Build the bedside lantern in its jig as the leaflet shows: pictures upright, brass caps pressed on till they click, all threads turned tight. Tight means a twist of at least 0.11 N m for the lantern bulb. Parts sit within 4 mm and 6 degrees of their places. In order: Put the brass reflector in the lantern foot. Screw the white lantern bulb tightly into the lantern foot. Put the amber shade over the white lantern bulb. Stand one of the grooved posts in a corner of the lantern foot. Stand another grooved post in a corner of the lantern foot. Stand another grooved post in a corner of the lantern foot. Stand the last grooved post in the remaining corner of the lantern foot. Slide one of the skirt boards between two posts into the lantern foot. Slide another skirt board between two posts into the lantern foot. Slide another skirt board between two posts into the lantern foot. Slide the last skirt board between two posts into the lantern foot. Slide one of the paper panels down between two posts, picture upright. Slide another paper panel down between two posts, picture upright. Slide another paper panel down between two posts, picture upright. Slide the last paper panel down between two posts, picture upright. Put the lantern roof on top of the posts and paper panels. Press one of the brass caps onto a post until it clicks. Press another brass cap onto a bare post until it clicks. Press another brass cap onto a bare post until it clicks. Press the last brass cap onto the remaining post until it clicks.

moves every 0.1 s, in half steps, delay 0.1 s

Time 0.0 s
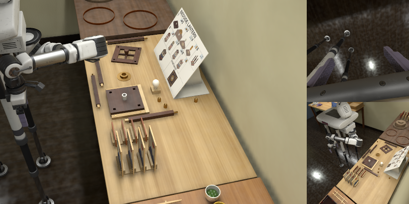C544 R380754496500600501523501403110e443716556

hold
R500496500
R500486500e500486500
R500474500e500472500
R500462500e500462500
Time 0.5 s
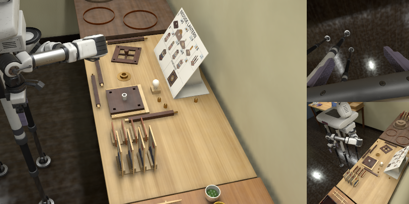C544 R380750496500600501523501403110e443713556

R500452500e498456500
R500450500e498454500
R500454500e498456500
R500460500e500460500
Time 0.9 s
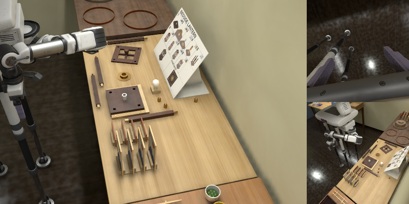C544 R380740496500600501523501403110e442704557

R500462500e500462498
R500460500e500460498
R500458500e500458500
R500458500e500458500
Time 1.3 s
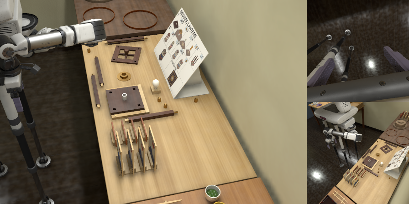C544 R380731496500600501523501403110e442695556

R500460500e500458500
R500460500e500458500
R500460500e500458500
R500462500e500460500
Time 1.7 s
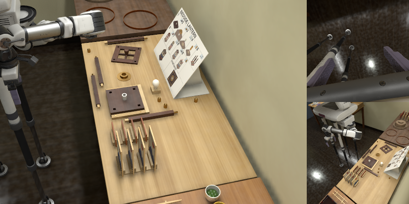C544 R380722496500600501523501403110e442686556

R500472500e502466500
R500486500e502480500
hold
hold
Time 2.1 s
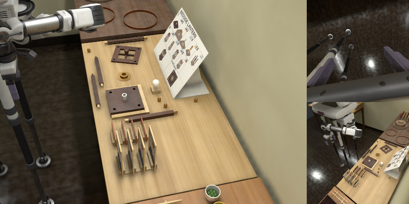C544 R380719496500600501523501403110e443681556

R500498500
hold
hold
B501502500
B504506500
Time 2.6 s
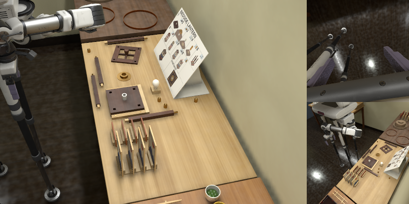C544 R380718496500600501523501403110e443681557

B508512500
B511518500
B515524500
B518529500
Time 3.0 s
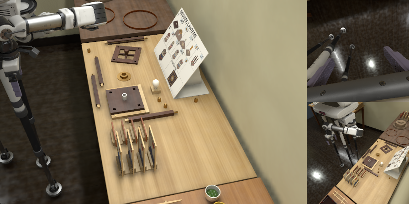C544 R382718502500600501523501403110e445681565

B521533499
B523537499
B525539500
B525541500
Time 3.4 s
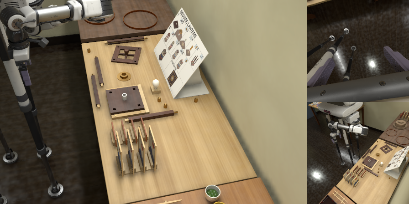C544 R387718519500600501523501403110e451681582

B526541500
B526541499
B525540499
B524538500
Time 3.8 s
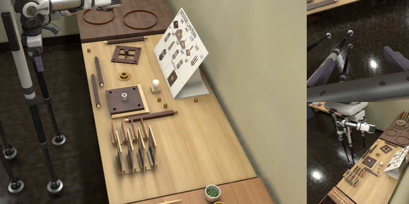C544 R394718539500600501523501403110e458681602

B522535500
B520532500
B517527500
B514522500
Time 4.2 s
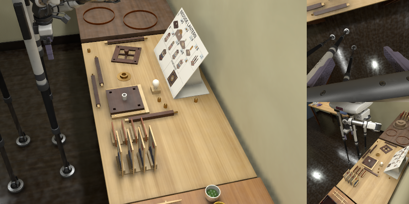C544 R400718555500600501523501403110e463681617

B510516500
B506511500
hold
hold
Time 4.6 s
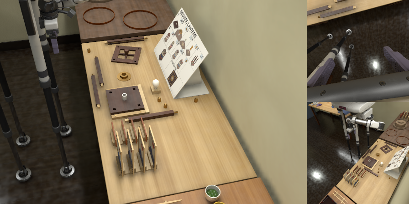C544 R402718563500600501523501403110e465681623

hold
hold
hold
R518522518500492500460
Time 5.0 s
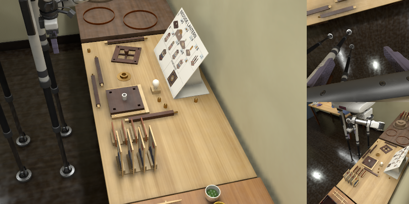C544 R402718562500600501523501403110e465681623

R538548536500482500460
R556568554500474500460
R564580564500470500500
R568586566500468500461
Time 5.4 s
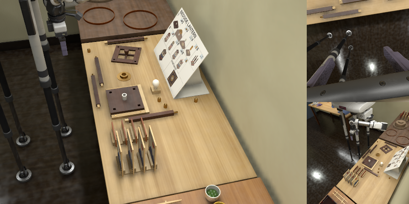C544 R411730571500600501537501407096e472689639

R568586566500468500500
R570586568500468500500
R570586570500466500500
R570586568500466500500
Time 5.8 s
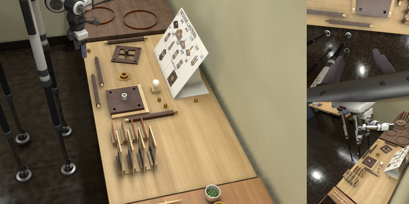C544 R426749586499600500558501419064e475700665

R568586568500468500500
R568586568500468498500
R570584568500468498500
R570584568500468500500
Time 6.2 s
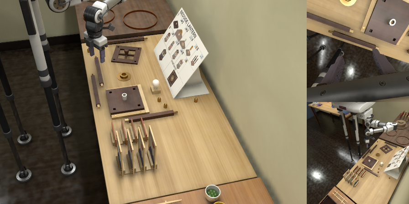C544 R441768601500600500576500435064e469711689

R570586568500468500500
R570586566500466498500e448546582
R570584566500468498500
R564582562500470500500
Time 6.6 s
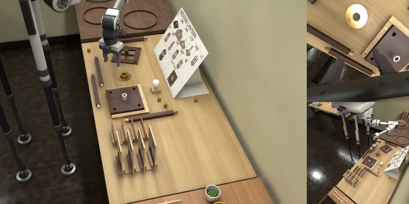C544 R456787615499600500590500456064e457721708

R554580554500474500500
R534568534500484498500
R516552514500492498500
R506530504
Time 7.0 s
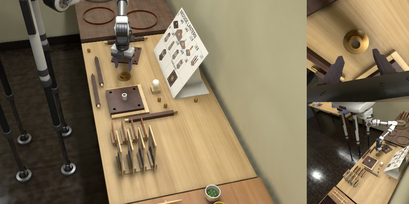C544 R465803625500600500596500471064e452727713

hold
hold
hold
hold
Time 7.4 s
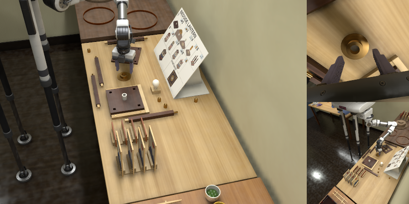C544 R465805625500600500596500471064e452728713

hold
R500498498
hold
R500500498
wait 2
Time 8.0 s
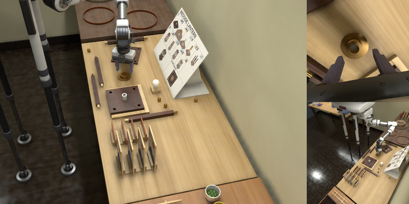C544 R465805625500600500596500471064e452728713

R496518510
R492538518502500500500
R492546514
R498542504500500500470e494526500
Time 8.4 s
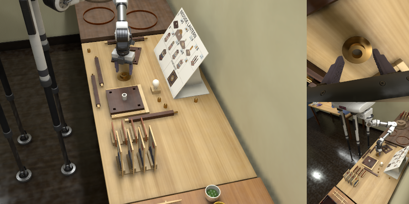C544 R464812628500600501596500471064e450730714

R500526500
R500510500
hold
hold
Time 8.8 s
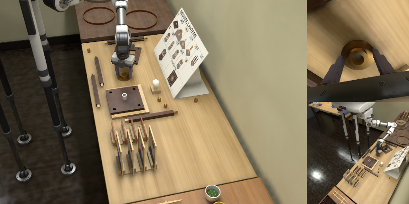C544 R464815628500600500596500471049e450733714

hold
hold
hold
R500494500
R500472496
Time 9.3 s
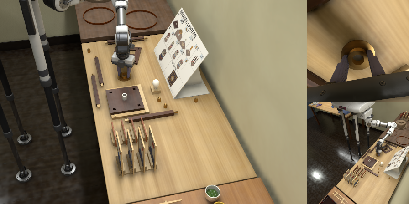C544 R464815628500600500596500471040e450733714

R500448488500504500500
R500444454500514500500
R504450418500524500500
R506460392502532500500e574496404
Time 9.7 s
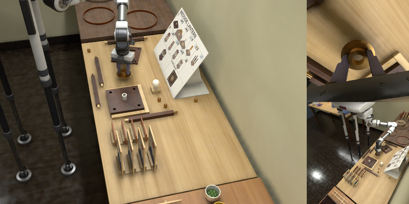C544 R465804618500600500593500462040e457728707

R506464384500536500500
R506466382500536500500
R506466384500536500500
R506474388498534500500
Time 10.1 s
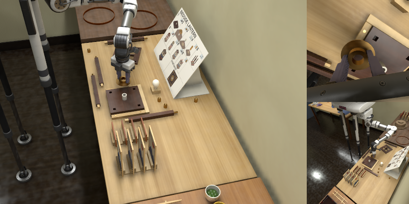C544 R466797593500600501579501439040e471726682

R506484400498530500500
R504508436498518500500
R502526472498508498500
R502524494
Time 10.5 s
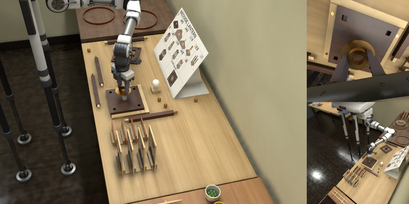C544 R467798578500600500569500428040e475727667

hold
R500500502500500500500
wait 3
R502502500
R504506498
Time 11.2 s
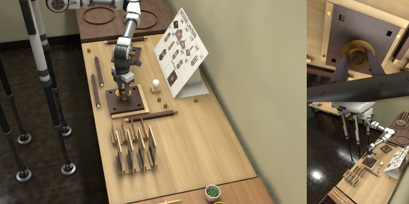C544 R467799578500600500569500427040e475727668

R504508498
R504510500
R502510500e498514502
R500510500
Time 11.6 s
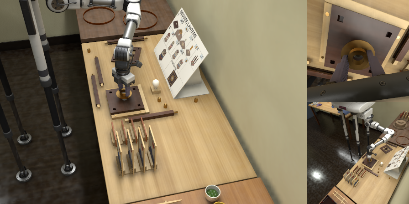C544 R468801578500600500569500427040e475729667

R500510500
R500512500
R500512500
R500510500
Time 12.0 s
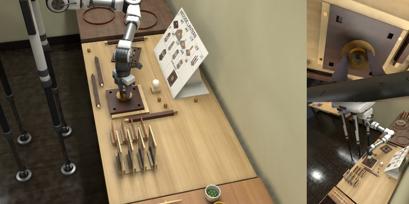C544 R468803578500600500569500427040e474730667

R500510500
R500512500
R500512500
R500510500
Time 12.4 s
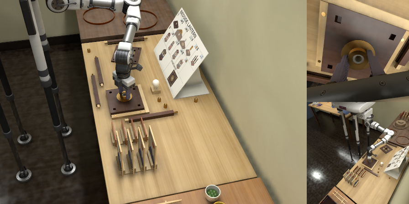C544 R468806578500600500569500427040e474732667

R500510500
R500510500
R500510500
R500508500
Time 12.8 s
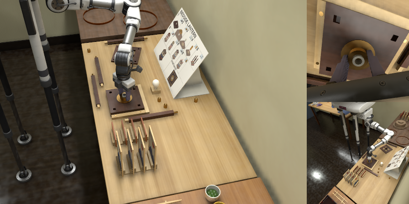C544 R468808578500600500569500427040e474733667

R500506500
R500500500
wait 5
R500500500500500500516
hold
hold
hold
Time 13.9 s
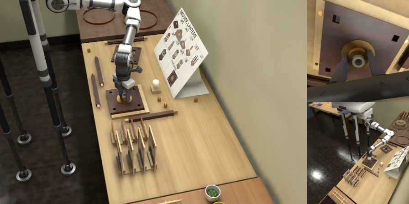C544 R468808578500600500569500427040e474733667

hold
hold
R500488500
R500462500
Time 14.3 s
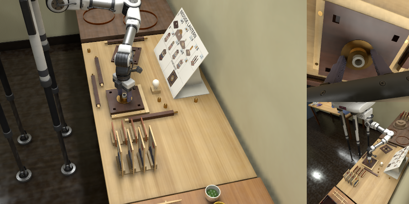C544 R468808578500600500569500427056e474732667

R502446510500486500500
R506448528500458502500
R512460546500434502500
R514472556500418502500
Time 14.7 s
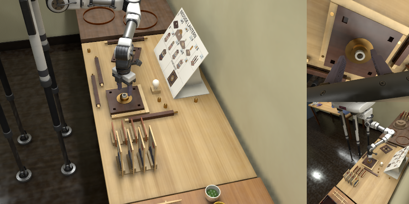C544 R469798582500600500582500443056e474728673

R518482558500412500500e482506558
R524484550500410500500e480512556
R532484542500410502500
R540486534500410502500
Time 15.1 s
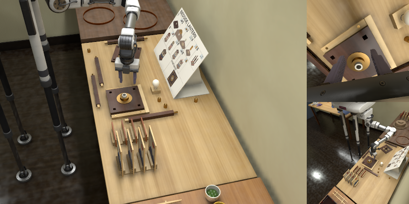C544 R473793593500600500600500505056e470729685

R548488526500410500500
R554486518500410500500
R560486510500410500500
R564488506500412500500
